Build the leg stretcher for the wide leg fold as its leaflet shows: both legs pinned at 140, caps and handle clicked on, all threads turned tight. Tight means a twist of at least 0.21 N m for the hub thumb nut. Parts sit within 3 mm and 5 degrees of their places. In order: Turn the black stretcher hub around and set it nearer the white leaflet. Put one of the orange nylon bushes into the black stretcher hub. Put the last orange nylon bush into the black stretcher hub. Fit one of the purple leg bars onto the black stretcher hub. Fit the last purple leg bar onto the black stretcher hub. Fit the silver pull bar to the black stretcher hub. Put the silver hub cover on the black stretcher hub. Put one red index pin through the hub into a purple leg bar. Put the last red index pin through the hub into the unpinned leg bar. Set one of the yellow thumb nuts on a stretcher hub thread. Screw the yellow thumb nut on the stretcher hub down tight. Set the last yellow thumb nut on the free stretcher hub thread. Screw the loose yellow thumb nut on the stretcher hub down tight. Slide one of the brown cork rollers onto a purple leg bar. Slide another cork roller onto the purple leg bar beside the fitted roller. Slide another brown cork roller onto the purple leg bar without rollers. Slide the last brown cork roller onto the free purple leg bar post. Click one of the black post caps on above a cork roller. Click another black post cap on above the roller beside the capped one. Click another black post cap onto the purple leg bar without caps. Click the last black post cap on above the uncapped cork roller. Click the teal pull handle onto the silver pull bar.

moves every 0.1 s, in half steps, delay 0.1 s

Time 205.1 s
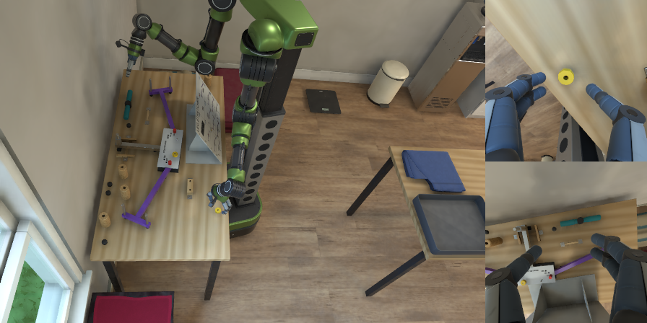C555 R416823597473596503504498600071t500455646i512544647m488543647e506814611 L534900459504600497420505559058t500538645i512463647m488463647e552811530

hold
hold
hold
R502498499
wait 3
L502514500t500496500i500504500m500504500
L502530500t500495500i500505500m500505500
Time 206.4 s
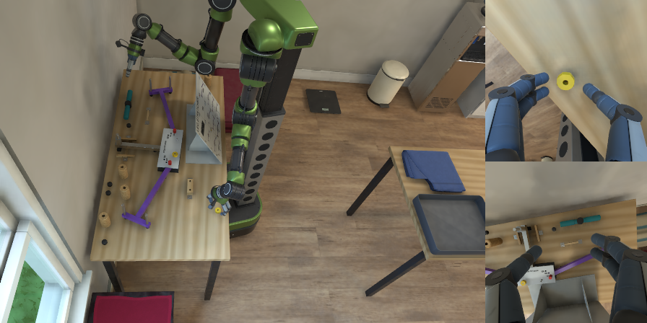C555 R416823597473596503504498600071t500455646i512544647m488543647e506814611 L534905459504600497420505559048t500533645i512468647m488468647e552812528

R504498501 L502518500t500495500i500505500m500505500
Lt500495500i500505500m500505500
Lt500495500i500505500m500505500
Lt500495500i500505500m500505500
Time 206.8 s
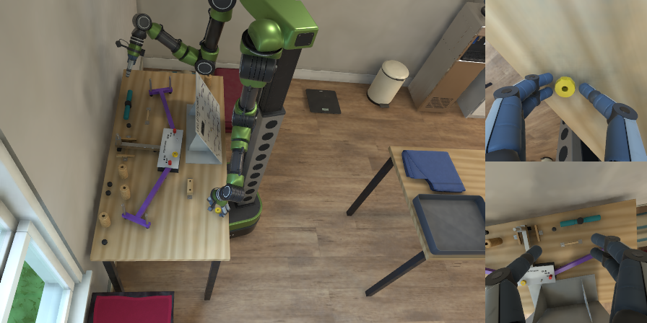C555 R416823597473596503504498600071t500455646i512544647m488543647e506814611 L534909459504600497420505559036t500527645i512474647m488474647e552812526

Lt500496500i500505500m500505500
Lt500496500i500505500m500505500
Lt500496500i500505500m500505500
Lt500496500i500505500m500505500
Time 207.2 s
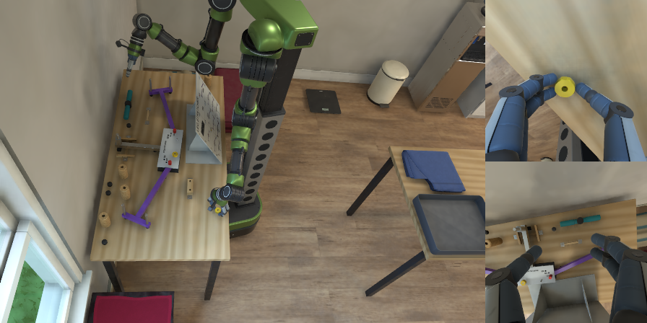C555 R417823597473596503504498600071t500455646i512544647m488543647e506814611 L534909459504600497420505559025t500522645i512479647m488480647e552812526

Lt500499500i500501500m500501500
Lt500487495i500510496m500510496
Lt500475488i500519492m500519492
Lt500467482i500526488m500526488
L502496500t500469483
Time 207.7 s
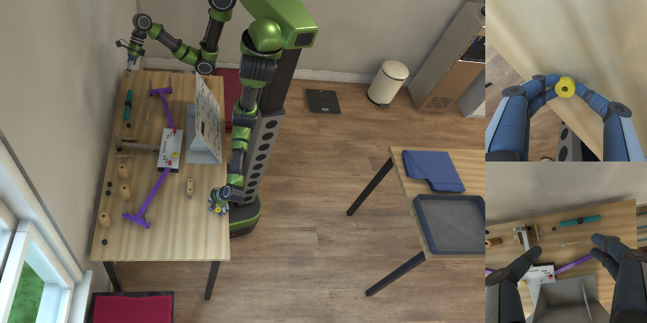C555 R417823597473596503504498600071t500455646i512544647m488543647e506814611 L534910459504600497420505559019t500519644i512482646m488482646e552812526

L502486500i500526488m500526488
L493474504
L477462509500502500500t500471485
L448454520
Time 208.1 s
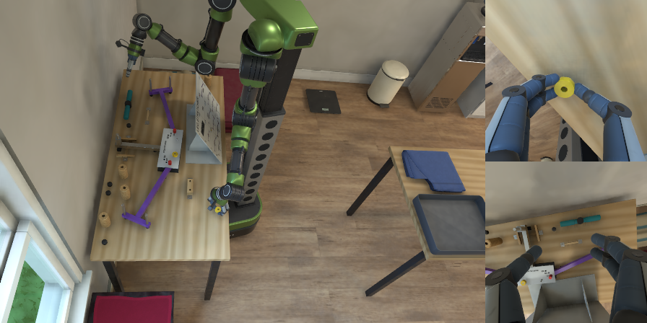C555 R417823597473596503504498600071t500455646i512544647m488543647e506814611 L533907459504600497420505559019t500518644i512482646m488482646e552812527

L414452531
L383452544500504500500
L355454554
L341456563500504502500
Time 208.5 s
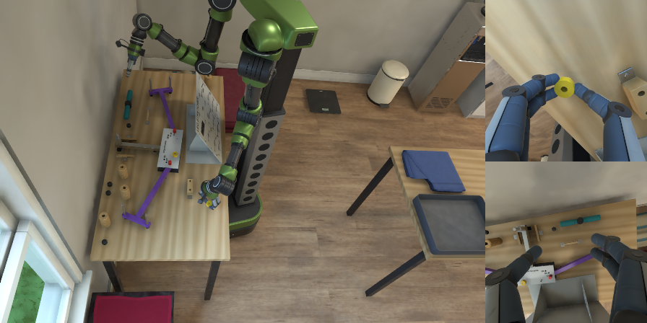C555 R417823597473596503504498600071t500455646i512544647m488543647e506814611 L520900463505600497421506560019t500518644i512482646m488482646e558811530

L333458569500504502500
L333460579501504502500
L338460591501504502500
L351458608501504502500
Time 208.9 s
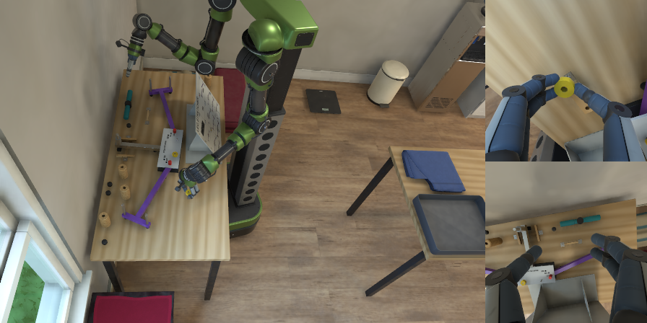C555 R417823597473596503504498600071t500455646i512544647m488543647e506814611 L494893474506600496422507562019t500518644i512482646m488482646e567812522

L367456626501506502500
L389454646
L412456660501506502500
L436456672
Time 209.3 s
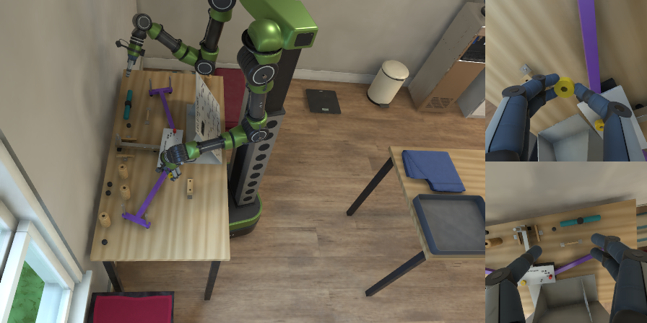C555 R416823597473596503504498600071t500455646i512544647m488543647e506814611 L473887493506600496424507564019t500518644i512482646m488482646e565813511

L459458679501504502500
L476460684501504502500
L486464686501504502500
L494470680502504500500i500527487m500527487
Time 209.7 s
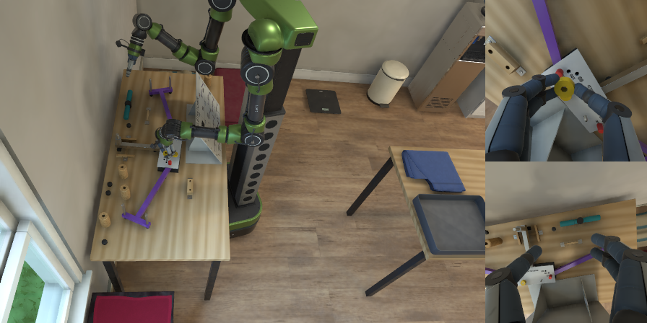C555 R417823597473596503504498600071t500455646i512544647m488543647e506814611 L466880521505600495425507566019t500518644i512482646m488482646e562814505

L496478664502504500500
L498488637
L499498607502502500500
L500506576
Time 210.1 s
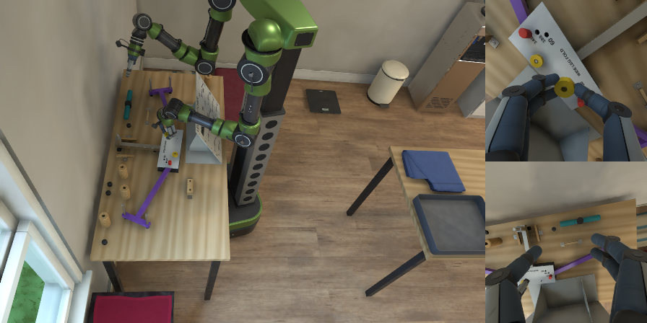C555 R416823597473596503504498600071t500455646i512544647m488543647e506814611 L465877546505600495427507568018t500518644i512482646m488482646e555814504

L501512548
L502512525
hold
hold
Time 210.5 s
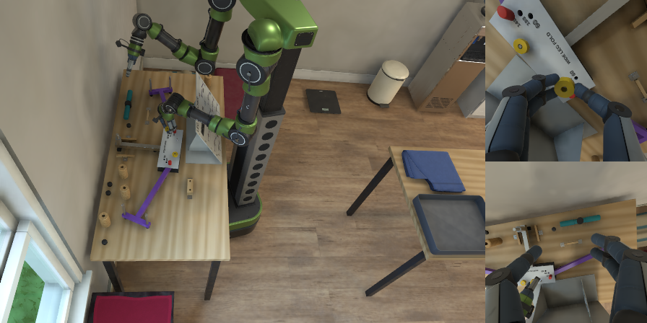C555 R416823597473596503504498600071t500455646i512544647m488543647e506814611 L464879554505600495427507568018t500518644i512482646m488482646e551815505

hold
hold
B500503497
B500512486
B501524471
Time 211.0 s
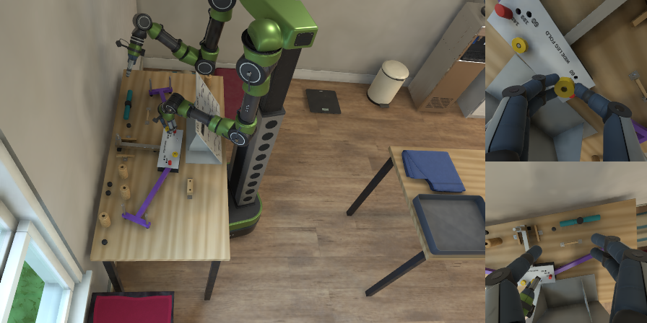C555 R417823597473596503504498600071t500455646i512544647m488543647e506814611 L464879555505600496427506568018t500518644i512482646m488482646e551815505

Lt500472486 B502537456
B503548444
B503558434
B504563428
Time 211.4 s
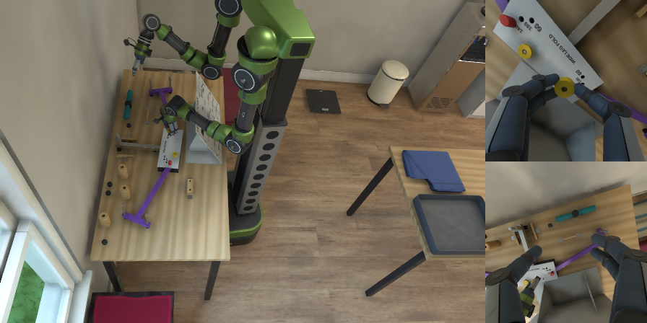C555 R426823600474596506518498598071t500455646i512544647m488543647e515814603 L468879551504600495437506577019t500518644i512482646m488482646e548815492

B504565424
B505564424
R498502504 B505561427
B504555435
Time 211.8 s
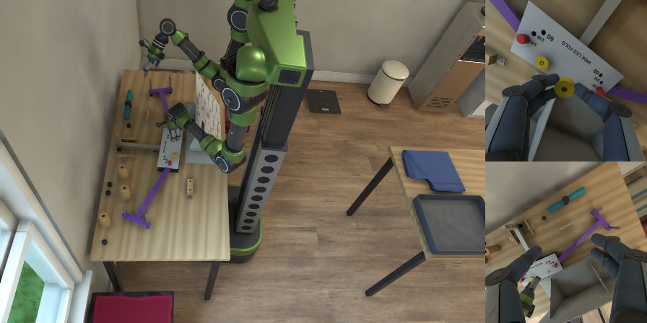C555 R442823599476596512538498592071t500455646i512544647m488543647e529814584 L472879542503600495455506589019t500518644i512482646m488482646e538815469

L498500502 B503547445
B502537457
B501524471
B500511487
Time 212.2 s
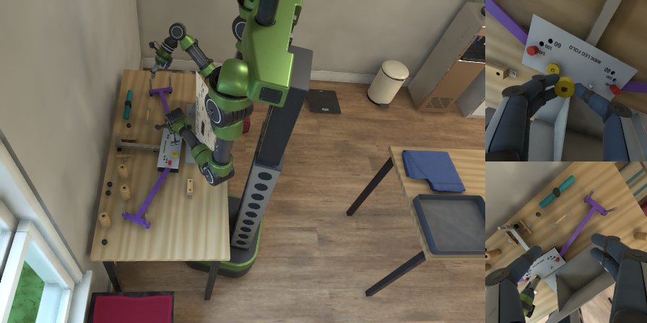C555 R452823596478596516552498586071t500455646i512544647m488543647e537814568 L473879536502600494469506595019t500518644i512482646m488482646e526815453

hold
hold
hold
hold
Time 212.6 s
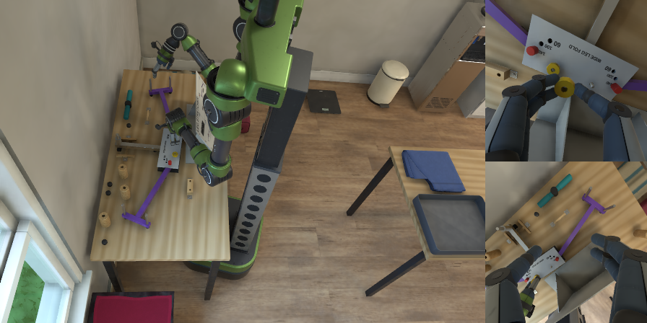C555 R453823598478596516553498585071t500455646i512544647m488543647e538814566 L473879537502600494470506595019t500518644i512482646m488482646e525815452

hold
hold
hold
hold
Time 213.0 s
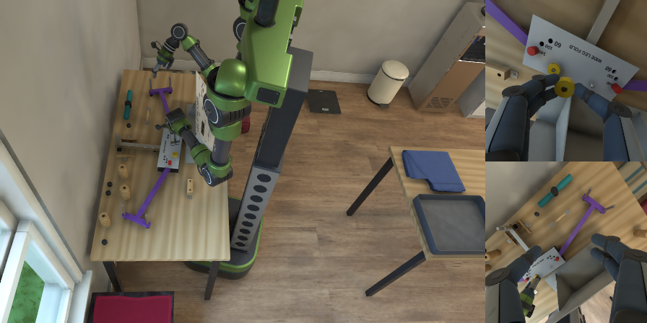C555 R453823597478596516553498585071t500455646i512544647m488543647e538814566 L473879537502600494470506595019t500518644i512482646m488482646e525815451

hold
L506506521
L510514543
L514528571498500499500
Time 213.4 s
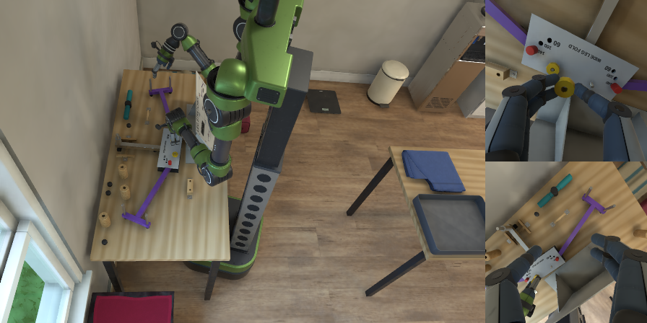C555 R453823597478596516553498585071t500455646i512544647m488543647e538814566 L474880538502600494470506595019t500518644i512482646m488482646e525815452

L517540587
L516544585
L514544569
L510536543500500500500
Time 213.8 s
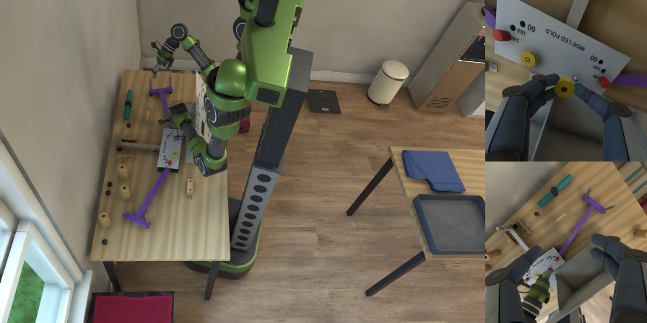C555 R453823597478596516553498585071t500455646i512544647m488543647e538814566 L476886551503600492470508595019t500518644i512482646m488482646e519814462

L506528521
hold
Lt500473487m500528486
hold
